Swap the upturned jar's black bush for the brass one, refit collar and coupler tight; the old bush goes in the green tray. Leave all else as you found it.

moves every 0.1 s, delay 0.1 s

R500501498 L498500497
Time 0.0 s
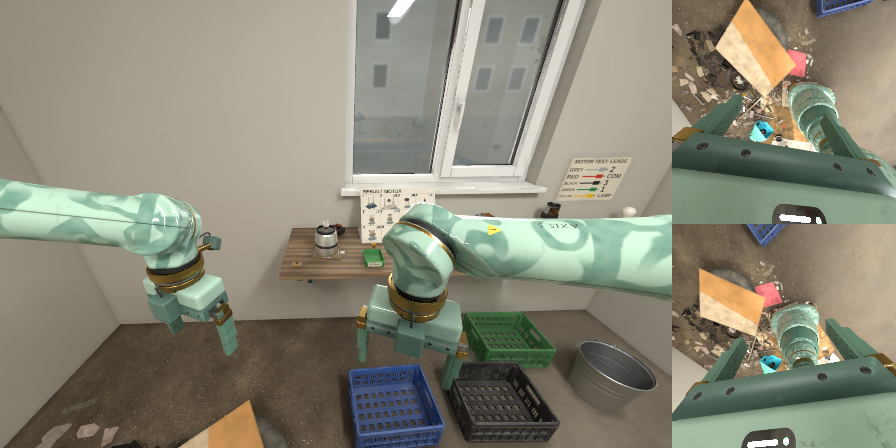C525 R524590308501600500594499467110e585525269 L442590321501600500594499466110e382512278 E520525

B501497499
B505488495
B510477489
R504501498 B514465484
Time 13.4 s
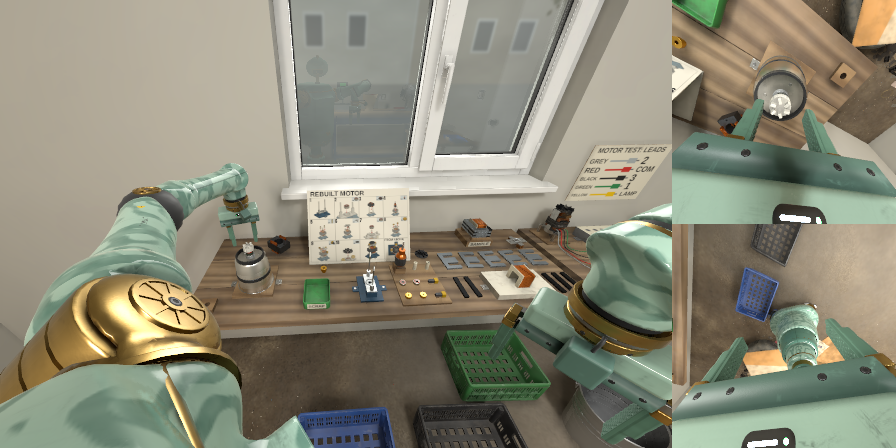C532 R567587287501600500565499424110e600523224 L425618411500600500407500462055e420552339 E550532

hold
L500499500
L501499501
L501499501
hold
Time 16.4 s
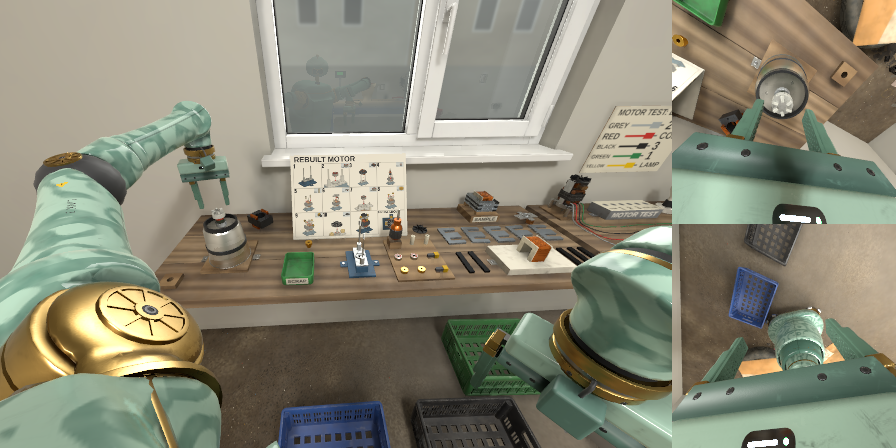C532 R555587278501600500565499424110e597518220 L413578401500600500407500462055e407534330 E550532

R500518499e506518504 Le504513503
R500517499e505517504 Le504511503
R500516499e505516504 Le505510502
R499514500e504513504 Le504508502
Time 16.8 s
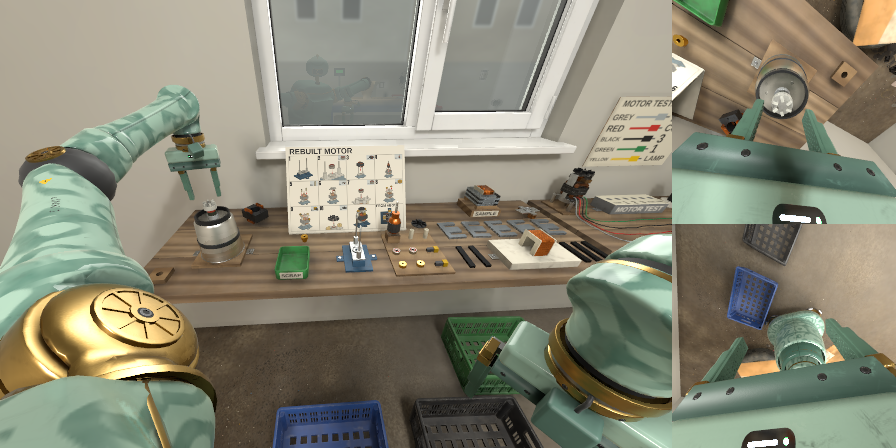C532 R552587275501600500565499424110e596518219 L410570399500600500407500462055e406532328 E550532

R500512500e503512504 L500501499e504508502
R500509500e503509503 Le502506501
R499509498
R499506499e502505501 L500499500e503502502
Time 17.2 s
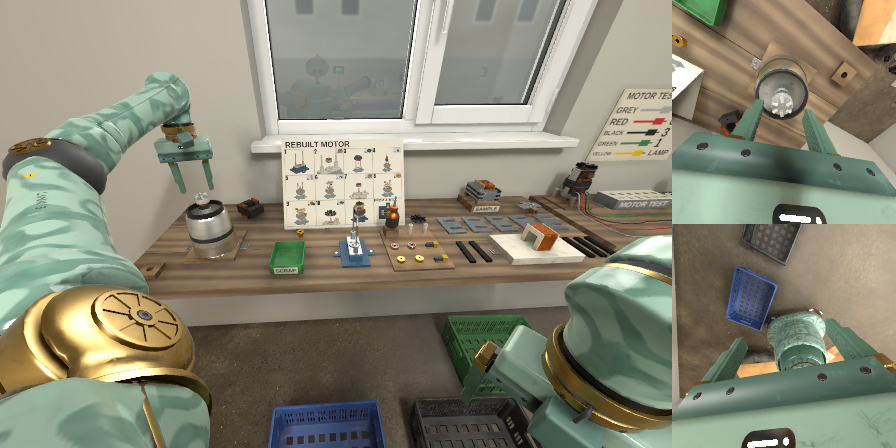C532 R550586273501600500565499424110e596518219 L408565397500600500407500462055e405529327 E550532

R499504499
hold
hold
hold
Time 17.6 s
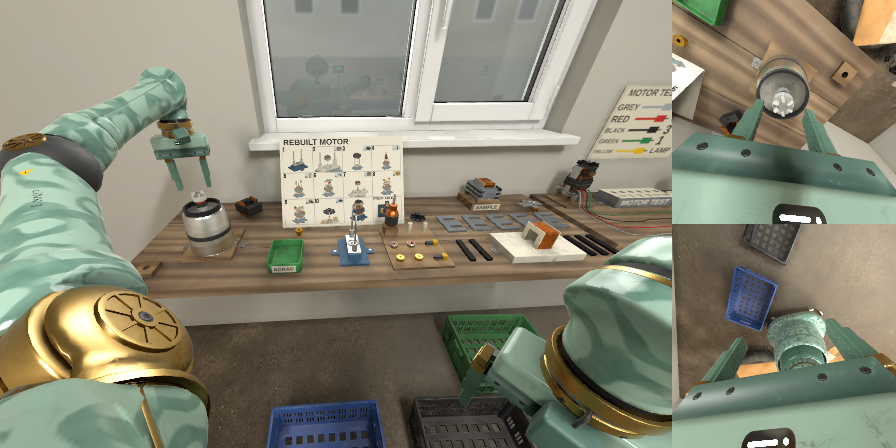C532 R549585272501600500565500424110e595517218 L407563396500600500407500462055e405528326 E550532

hold
hold
L501508502500499500497
L501515504500499500492
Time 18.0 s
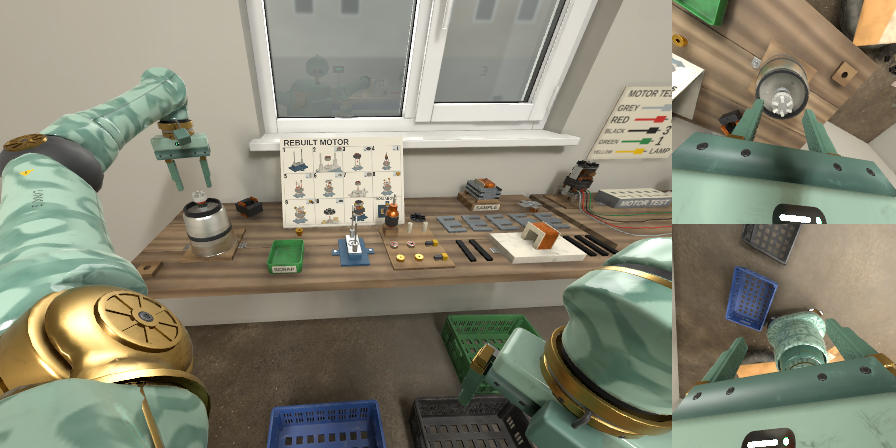C532 R549585273501600500565499424110e595517219 L407563396500600500407500462053e405528326 E550532

L501521504
L500520502
L500513499
hold
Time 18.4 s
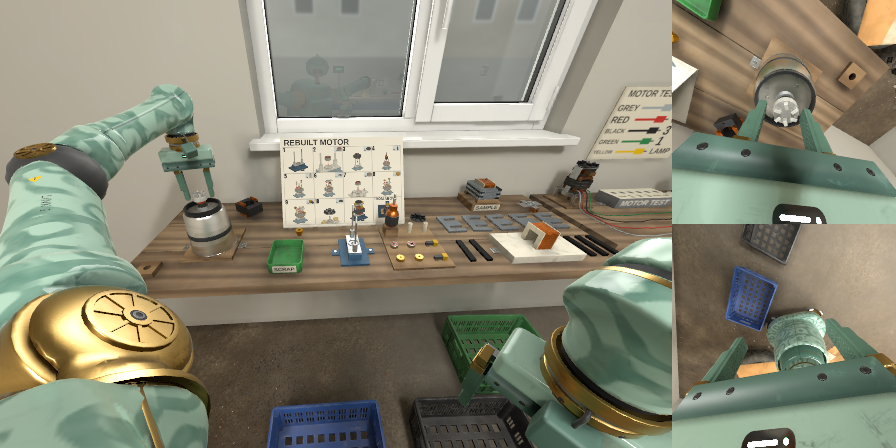C532 R549585273501600500565499424110e595517219 L408572398500600500408500461047e405531327 E550532

hold
L500499500500500500460
L500499500500500500460
L500499500500500500461
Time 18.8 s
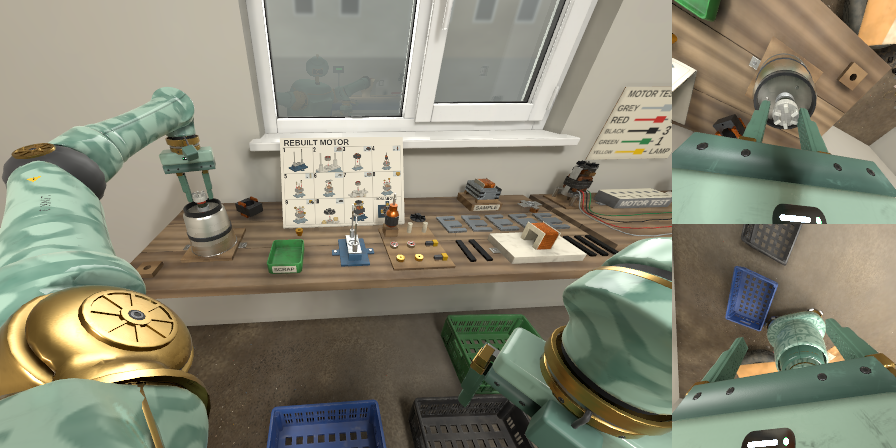C532 R549585273501600500565499424110e595517219 L407572397500600500408500462033e405531327 E550532

hold
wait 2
L501499500500478500500
L501499500501455500500
L501499500501443500500
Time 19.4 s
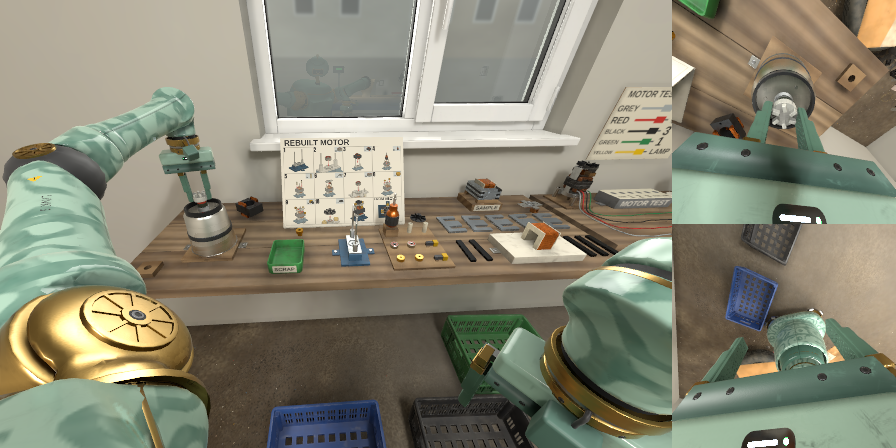C532 R549585273501600500565499424110e595517219 L407572397500600500412500452032e405531327 E550532

L501499500501442501500
L502499500501442501500
L502498501501441501500
L502498501501441500500
